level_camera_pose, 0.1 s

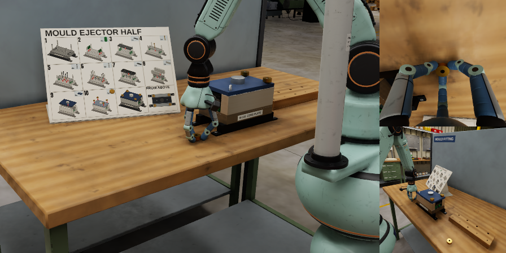R 36 466 1171, 0 100 -1, -100 0 0, 23, tips 0 -20 145, 17 10 146, -17 9 145. Base. Camera 1380, 1 35 94, 100 -4 0
R509616543500600499400500500023t500500500i500500500m500500500 B500500500

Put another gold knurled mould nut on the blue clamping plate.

R509616543500600499400500499005t500528484i467481475m532482476
